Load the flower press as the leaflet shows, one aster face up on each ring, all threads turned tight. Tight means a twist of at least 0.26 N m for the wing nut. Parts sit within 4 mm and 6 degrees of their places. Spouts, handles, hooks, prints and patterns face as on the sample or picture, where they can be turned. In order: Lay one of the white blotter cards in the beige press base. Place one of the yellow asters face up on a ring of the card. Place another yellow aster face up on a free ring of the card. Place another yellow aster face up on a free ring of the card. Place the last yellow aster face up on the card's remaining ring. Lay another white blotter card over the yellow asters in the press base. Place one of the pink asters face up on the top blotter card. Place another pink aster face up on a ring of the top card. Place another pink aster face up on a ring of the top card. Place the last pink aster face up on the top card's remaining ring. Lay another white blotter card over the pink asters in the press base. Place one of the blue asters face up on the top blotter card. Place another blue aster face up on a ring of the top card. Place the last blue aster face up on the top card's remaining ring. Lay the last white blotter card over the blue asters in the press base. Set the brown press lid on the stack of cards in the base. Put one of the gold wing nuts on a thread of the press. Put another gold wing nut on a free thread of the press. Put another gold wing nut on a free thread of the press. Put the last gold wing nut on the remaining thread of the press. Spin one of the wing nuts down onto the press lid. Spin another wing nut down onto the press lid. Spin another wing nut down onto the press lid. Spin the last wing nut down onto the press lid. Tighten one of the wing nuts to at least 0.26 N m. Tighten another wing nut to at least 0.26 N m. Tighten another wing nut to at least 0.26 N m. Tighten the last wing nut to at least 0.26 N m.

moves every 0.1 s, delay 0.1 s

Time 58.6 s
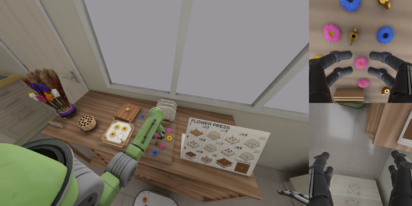C544 R647653245500600500503500600126t518426647i518574647m482574647r482426647e575615234 L503681348499600500403499525031t518524630i518477631m482476631r482523631e468620279

L550497497
L542498497
L530499498
L518498499
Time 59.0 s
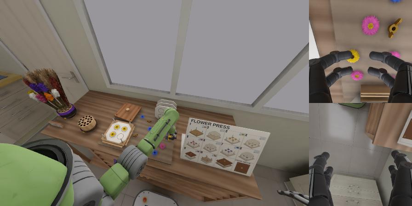C544 R647653245500600500503500600126t518426647i518574647m482574647r482426647e575615233 L526681346499600500403499525031t518524630i518477631m482476631r482523631e478617285

L508498499
hold
hold
hold
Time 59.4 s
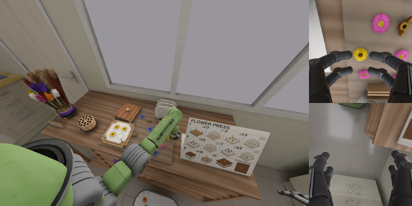C544 R647653245500600500503500600126t518426647i518574647m482574647r482426647e575615233 L530680346500600500403500525031t518524630i518477631m482476631r482523631e481616286

hold
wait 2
L498500500
hold
L498499499
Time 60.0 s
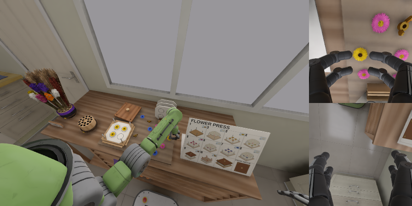C544 R647653245500600500503500600126t518426647i518574647m482574647r482426647e575615233 L529680346500600500403500525031t518524630i518477631m482476631r482523631e481616286

hold
hold
L499502499
L499505499
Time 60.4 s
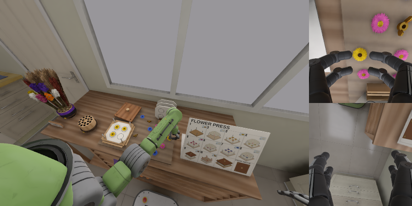C544 R647653245500600500503500600126t518426647i518574647m482574647r482426647e575615233 L529680346500600500403500525031t518524630i518477631m482476631r482523631e481616286

L499508500
L500511500
L499513499
L499513498
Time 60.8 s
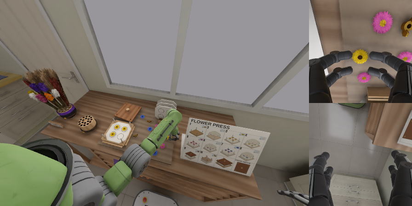C544 R647653245500600500503500600126t518426647i518574647m482574647r482426647e575615233 L529684347500600500403500525031t518524630i518477631m482476631r482523631e481617286

L499509499
L499505499
L499502499
hold
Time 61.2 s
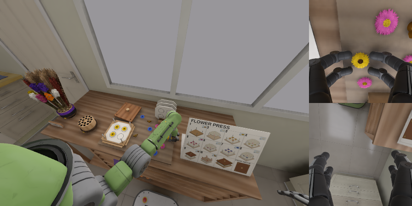C544 R647653245500600500503500600126t518426647i518574647m482574647r482426647e575615233 L529688346500600500403500525031t518524630i518477631m482476631r482523631e481619286

hold
Lt500496501i500503500m500503500r500497500
Lt500494501i500505500m500506500r500495500
Lt500495500i500505500r500495500
Lt500499499i500502499m500502499r500498499
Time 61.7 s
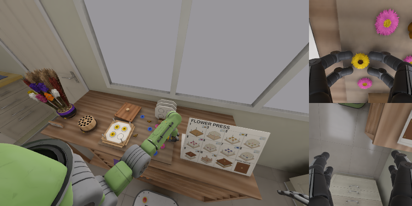C544 R647653245500600500503500600126t518426647i518574647m482574647r482426647e575615233 L530688346500600500403500525028t518522631i518478631m482478631r482522631e481619286

Li500502500m500501500r500498500
Li500502499m500503499r500498499
hold
L498498500i500501500m500501500r500499500
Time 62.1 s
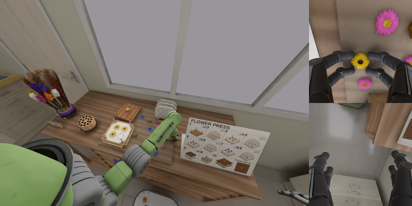C544 R647653245500600500503500600126t518426647i518574647m482574647r482426647e575615233 L530688346500600500403500525022t518519630i518482630m482482631r482518630e481619286

L498496500t500498500m500499500
L493490499
L487484499
L477476500
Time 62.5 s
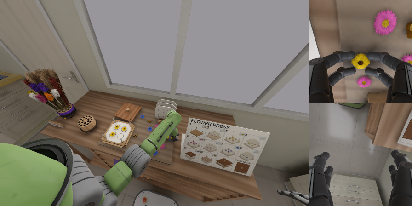C544 R647653245500600500503500600126t518426647i518574647m482574647r482426647e575615233 L529686346500600500403500526020t518518630i518482630m482483630r482517630e480618286

L469470500
L463467500
L460466500
L457470500
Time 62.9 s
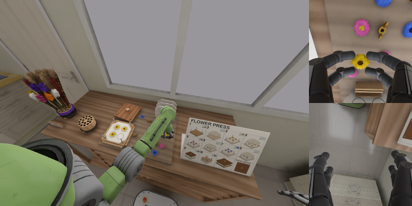C544 R647653245500600500503500600126t518426647i518574647m482574647r482426647e575615233 L517675347501600500403501525019t518518630i518482630m482482630r482517630e474616282

L453476500
L448485500
L445492500
L444498500
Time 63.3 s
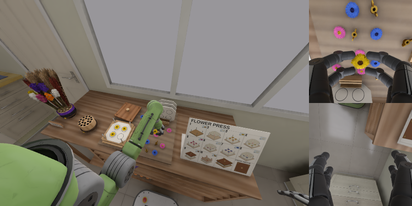C544 R647653245500600500503500600126t518426647i518574647m482574647r482426647e575615234 L499665347501600500403501525019t518518630i518482630m482482630r482517630e466613277

L445500500
L444500500
L443501500
L444503500
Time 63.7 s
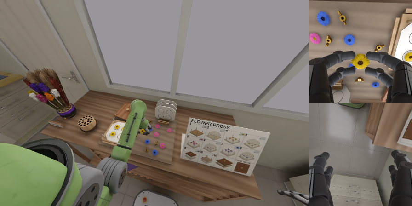C544 R647653245500600500503500600126t518426647i518574647m482574647r482426647e575615234 L476665347501600500403501525019t518518630i518482630m482482630r482517630e460614273

L446507500
L446513500
L448517500
L453519500
